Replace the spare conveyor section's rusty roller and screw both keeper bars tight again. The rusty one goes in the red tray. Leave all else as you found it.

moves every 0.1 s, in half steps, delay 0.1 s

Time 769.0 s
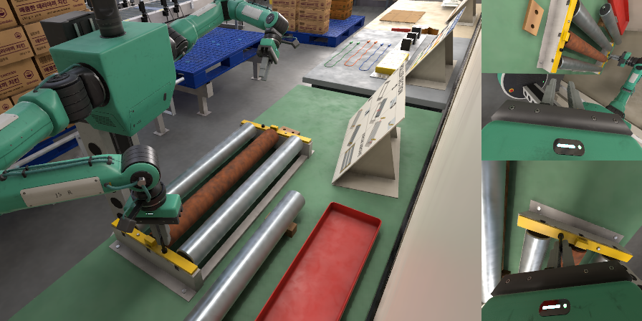C536 R444642375501600499400501509005e353582357 L512613540470571436470430436023e477570653

R499508503
hold
hold
R496502501500472500500
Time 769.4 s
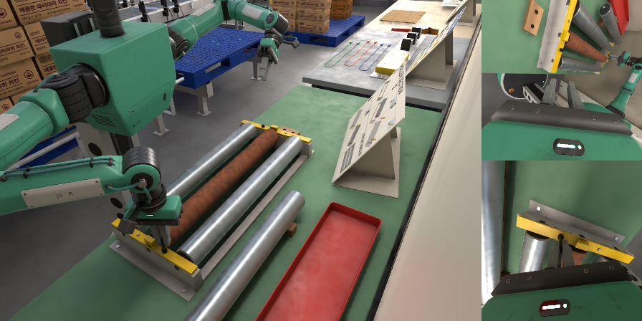C536 R444643375500600499400501509005e353583357 L512613540470571436470430436023e477570653

R492500501500442500500
R492500501502428499500
R492500501502428499500
R491500499500428500500
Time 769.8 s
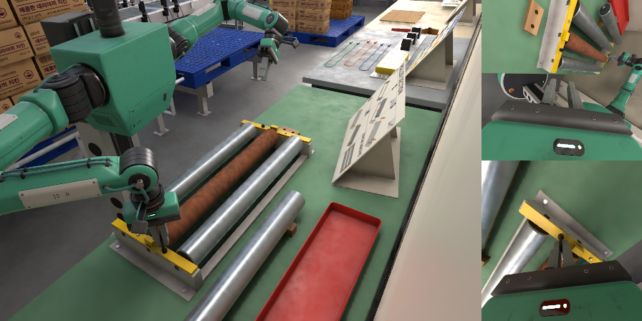C536 R443643375501600500405501470005e352583357 L512613540470571436470430436023e478570653

R491500499500426500500
R493500498500426500500
R493500498500432500500
R496500499500456500500
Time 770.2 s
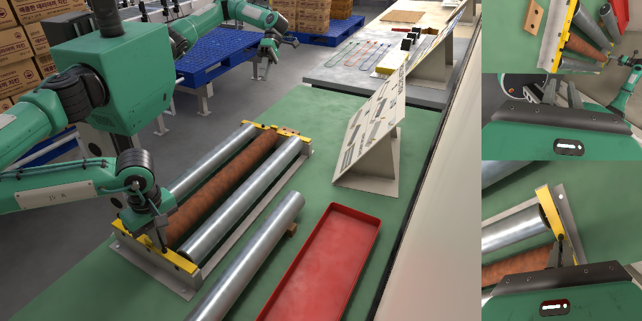C536 R441643374501600500432501426005e350583357 L512613540470571436470430436023e478570653

hold
hold
hold
R499486503
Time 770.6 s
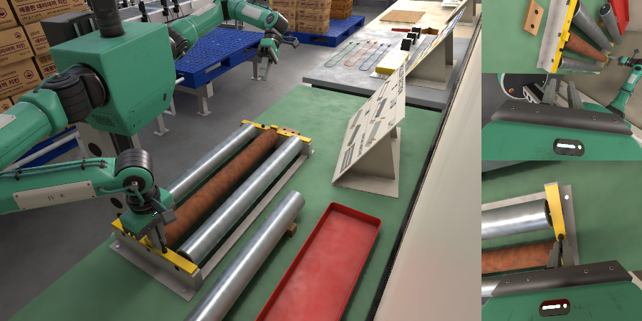C536 R441643374501600500442500418005e350583358 L512613540470571436470430436023e478570653

R499466504e504488499 Le500498500
R505442515500502500500
R513430531500506500500
R529448564500514500500
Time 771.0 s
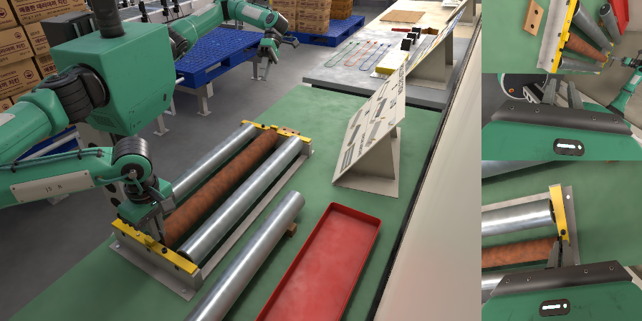C536 R442634376501600500442501419005e350581357 L512613540470571436470430436023e477570653

R543472593500520500500
R553488609500522500500
R554494612502524499500e610484493
R552496613502524499500e614476500
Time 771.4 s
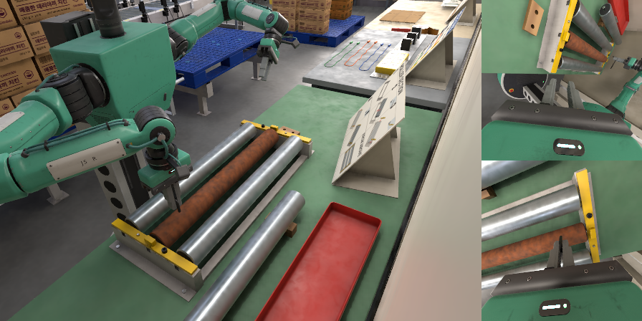C536 R452629395501600500431500428005e365579355 L512613540470571436470430435023e477570653

R552496613502524499500e621480507
R552496613502524499500e626486515
R552496613502524499500e633486528
R552496613500524500500e633488536
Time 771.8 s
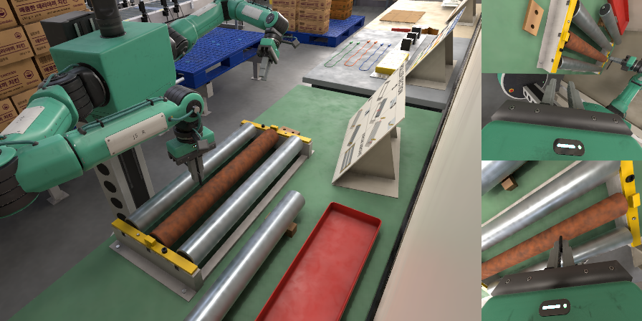C536 R463629418501600500419500441005e390575357 L512613540470571436470430436023e477570653

R555496614502524499500e630486546
R554498612502526499500
R551496611501526497500
R551494611501524497500
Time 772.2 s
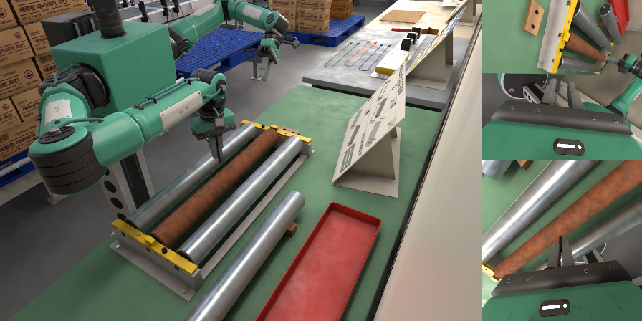C536 R475628442500600500410500457005e418572366 L512613540470571436470430436023e477570653

R551496611502524499500e608488579
R552496613500524500500e602484585
R553496611499524498500
R551496611501524497500
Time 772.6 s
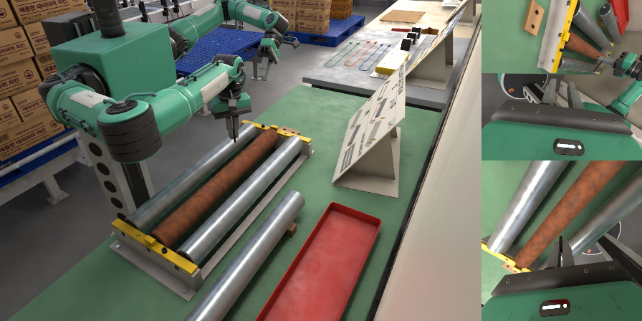C536 R487627466500600499404500474005e441569383 L512613541470571436470430436023e477570653

R551496611502524499500
R551496609502524499500e569494601
R553496611502524499500e563494607
R553496611501524497500e556496612
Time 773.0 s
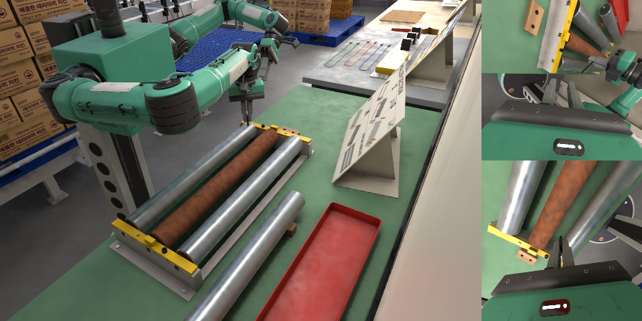C536 R499627490500600499400500491005e458568404 L513613540470571436470430436023e477570653

R549504606499522498500e550508612
R540528585501518497500e535518589
R529552560502514499500
R516554528502508499500
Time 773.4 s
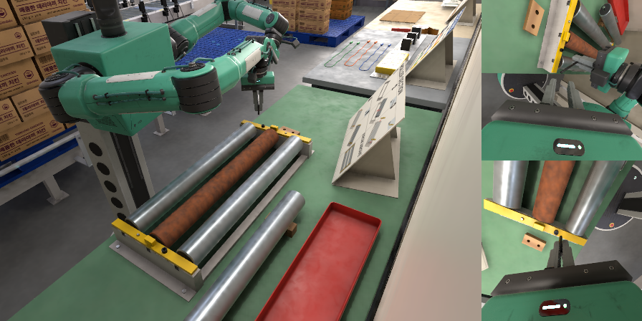C536 R509631511500600499400500506005e468569426 L512613541470571436470429436023e477570653

R505540507
R499522498
hold
L496498501
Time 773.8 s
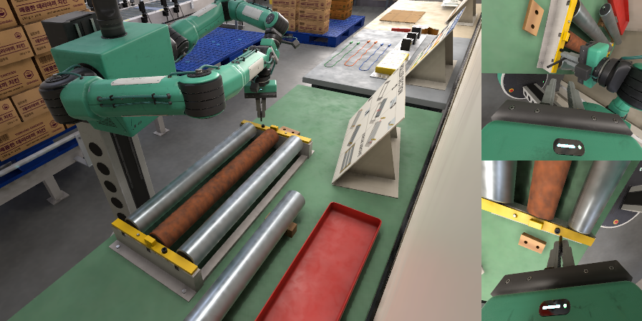C536 R510639513501600499400501508005e470574430 L512613540470571436470430436023e477570653

hold
hold
hold
R494498496
hold
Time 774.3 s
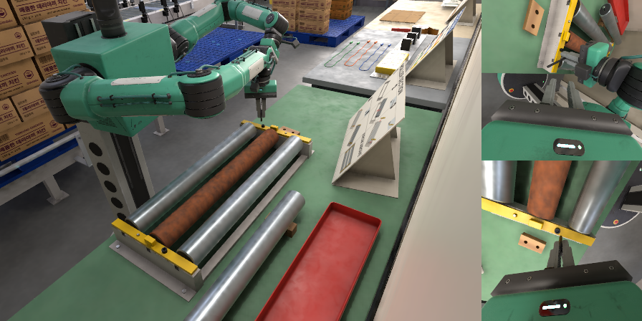C536 R510639513500600499400501508005e470574430 L512613541470571436470429436023e477570653

hold
hold
R504500486499502498500
R509504476499504498500
R507508483
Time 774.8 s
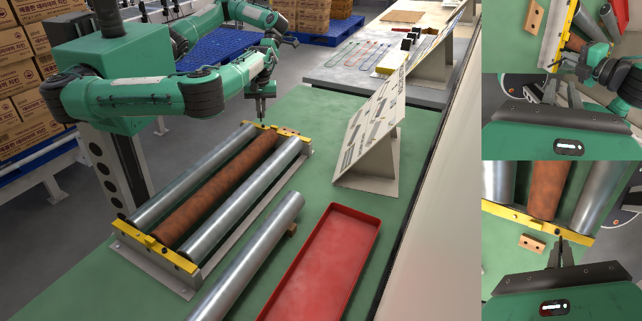C536 R510639512501600499400501509005e470574429 L512613541470571436470429436023e477570653

R502508495
R499506503
R497504503
R496504501
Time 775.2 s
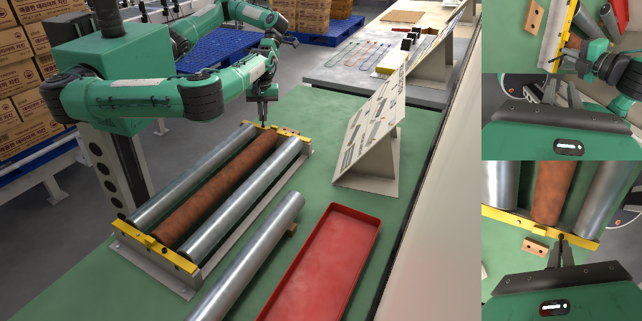C536 R512641510501600499401501510005e469576428 L512613541470571436470429436023e477570653

R497504499
R497504499
R497506499
hold
hold
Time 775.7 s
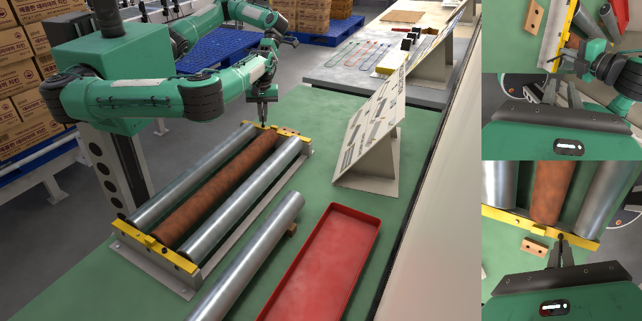C536 R512641510501600499401501510005e470576429 L512613541470571436470429436023e477570653

R497502499
R497498499
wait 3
R497500499
R497504499
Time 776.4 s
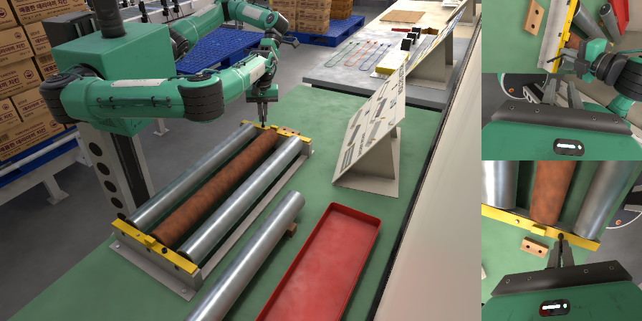C536 R512641510501600499401501510005e470576429 L512613541470571436470429436023e477570653

R497506499
hold
R497500499
hold
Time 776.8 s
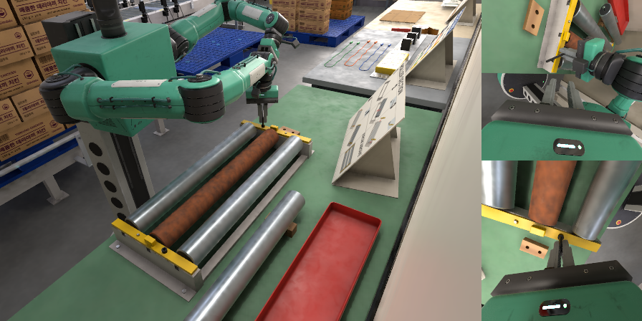C536 R512643510501600499401501510005e470577429 L512613541470571436470429436023e477570653

hold
R493500498500472500500
R490500497500442500500e499498498
R489500498500430500500
R490500497500428500500
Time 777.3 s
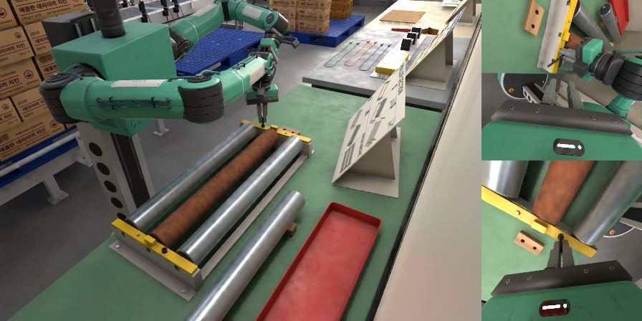C536 R511643510501600500401501484005e469577428 L512613541470571436470429436023e477570653

R490500495500428500500
R490500495500428500500
R492500494499428498500e498500494
R492500494499432498500
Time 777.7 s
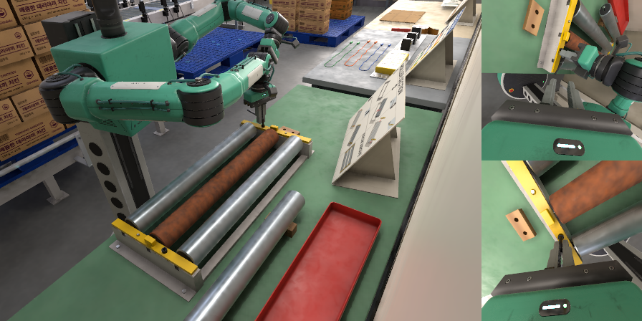C536 R509643510501600501422501437005e469578427 L512613541470571436470429436023e477570653

R494500496500456500500
hold
hold
hold
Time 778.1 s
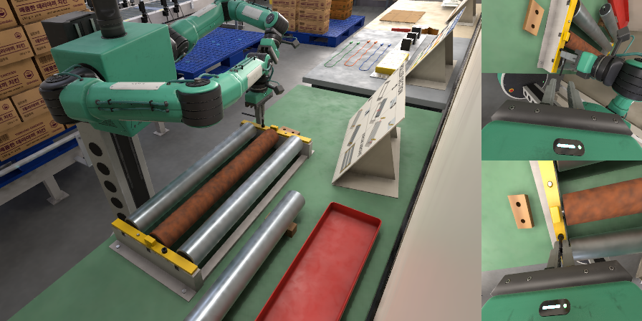C536 R509643509501600501442501419005e469578426 L512613541470571436470429436023e477570653

R497484499 L490496484
R497470497501500497500 L482492466
R495454485518496490500 L468484437
R492448471535492479500 L457480413
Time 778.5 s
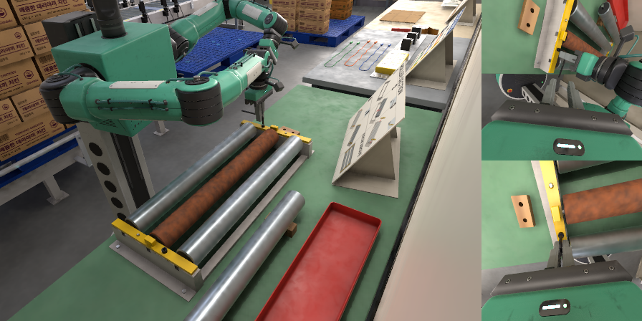C536 R509639509503600502442503419005e469577425 L510612536470571436470429436023e479568651

R492448454555486468500e436534359 L450476393e555424434
R490452446567482462500e411566342 L447478389e556424423
R489454449566484464500e399582355 L449498397
R487460458557486470500e405584391 L457520413
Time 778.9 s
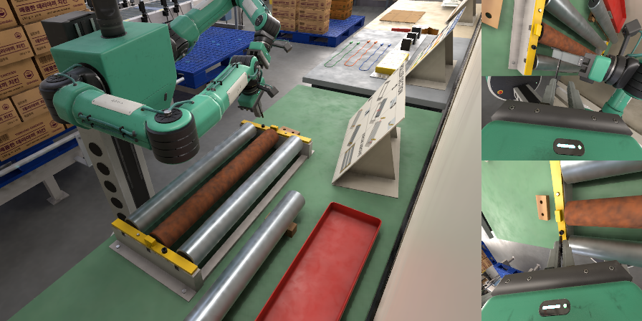C536 R507629500523588542457548423005e456583399 L501608514470571437470430435023e489552638

R491472474541490477500 L471528442
R495482485524494485500 L481524469
R496490495510496492500 L489514487
hold
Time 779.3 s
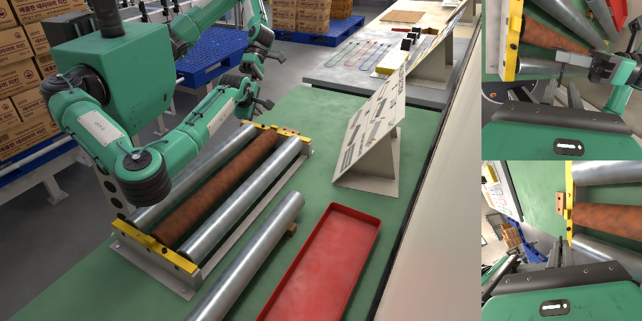C536 R506624494531570564470571436005e441596382 L495614503470571436470430435023e497544626

hold
hold
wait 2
R498500501
hold
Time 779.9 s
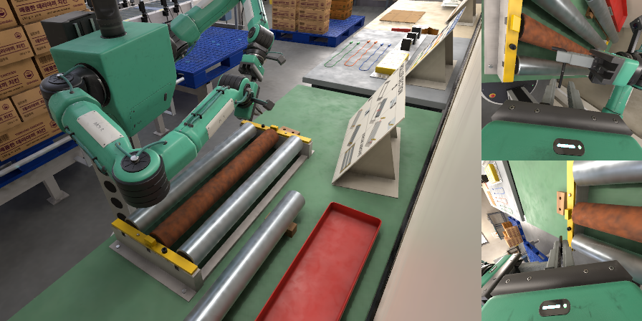C536 R506624494531570564471571436005e440596382 L495614503470571436470430436023e498544625

hold
hold
L495506493
L493514486499500498500
L488522479
